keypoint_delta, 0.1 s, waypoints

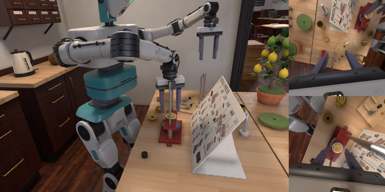R 104 433 798, 1 100 0, 99 -1 12, 68. L 353 240 1042, 1 100 -5, -99 0 -15, 70. Base. Camera 571, -2 41 91, 100 6 0

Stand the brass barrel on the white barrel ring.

R487484499498499501498501503 L517513484500500487508499493 B500500500
